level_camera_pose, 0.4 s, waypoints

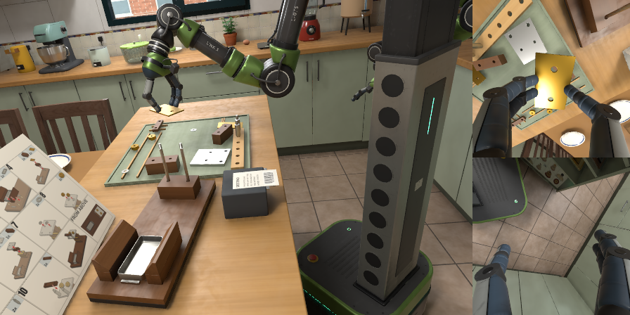R 495 530 1307, -24 91 34, -53 -42 74, 126, tips 0 -75 146, 12 74 147, -12 74 147. L -247 304 946, -1 100 0, -69 0 -72, 39, tips 0 29 145, 12 -28 147, -12 -28 147. Base. Camera 1386, -5 47 88, 99 11 0
R624632577476591534447458574126t500500500i500500500m500500500 L438576487499600500431500428039t500500500i500500500m500500500 B500500500

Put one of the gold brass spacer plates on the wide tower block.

L448576440500600500480500402024t500490497i500509498m500508498
